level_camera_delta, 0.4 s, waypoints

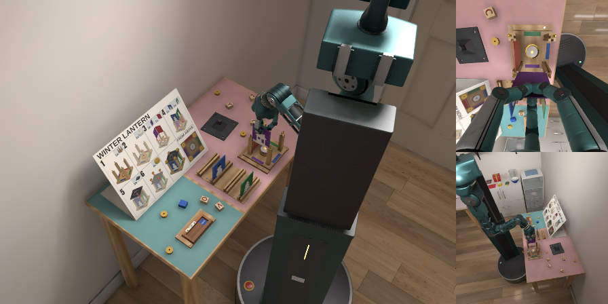R 145 1274 1144, -2 100 -1, 41 0 -91, 0, tips 0 -7 151, 6 3 152, -10 6 152. Base. Camera 1469, 1 78 63, 100 -1 0

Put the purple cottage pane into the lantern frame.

R501539500500500500499t500509495i488493492m514492492 B500500500
